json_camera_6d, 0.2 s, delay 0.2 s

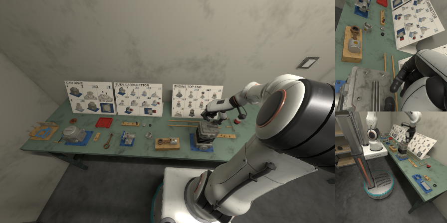R 288 69 731, 9 70 71, -85 -31 42, 2, tips 26 52 153, 25 88 157, 9 62 105, -14 57 93, -30 56 84. Base. Head 3 49. Camera 1634, 0 -65 -76
{"arm": {"position": [0.288, 0.069, 0.731], "rotation": [-0.513, 0.646, -0.565, -0.853, -0.312, 0.418], "gripper": 0.002, "thumb": [0.026, 0.052, 0.153], "index": [0.025, 0.088, 0.157], "middle": [0.009, 0.062, 0.105], "ring": [-0.014, 0.057, 0.093], "little": [-0.030, 0.056, 0.084]}, "base": [0.000, 0.000, 0.000], "head": [0.053, 0.862]}

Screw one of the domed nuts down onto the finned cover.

{"arm": {"position": [0.290, 0.069, 0.731], "rotation": [-0.518, 0.646, -0.561, -0.850, -0.313, 0.424], "gripper": 0.005, "thumb": [0.025, 0.048, 0.155], "index": [0.025, 0.085, 0.157], "middle": [0.009, 0.062, 0.106], "ring": [-0.014, 0.058, 0.093], "little": [-0.030, 0.055, 0.085]}, "base": [0.000, 0.000, 0.000], "head": [0.053, 0.862]}
